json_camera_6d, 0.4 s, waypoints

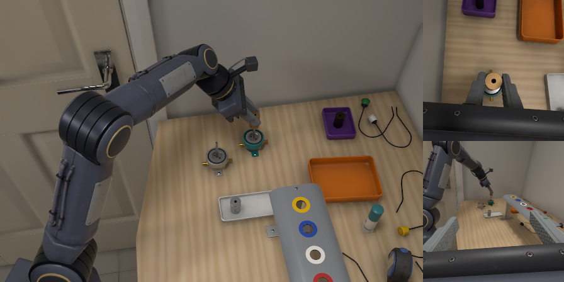R -69 400 561, 24 -73 64, 95 6 -29, 110. L 103 -60 1128, 60 46 66, 4 80 -59, 24. Base. Camera 999, -3 -59 -81
{"right": {"position": [-0.069, 0.400, 0.561], "rotation": [-0.177, -0.679, -0.713, 0.954, 0.058, -0.293], "gripper": 0.110}, "left": {"position": [0.103, -0.060, 1.128], "rotation": [0.801, -0.379, -0.463, 0.038, 0.805, -0.592], "gripper": 0.024}, "base": [0.000, 0.000, 0.000]}

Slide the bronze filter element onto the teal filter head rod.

{"right": {"position": [-0.069, 0.400, 0.561], "rotation": [-0.178, -0.678, -0.713, 0.954, 0.058, -0.294], "gripper": 0.110}, "left": {"position": [0.103, -0.055, 1.136], "rotation": [0.801, -0.379, -0.464, 0.039, 0.806, -0.591], "gripper": 0.000}, "base": [0.000, 0.000, 0.000]}
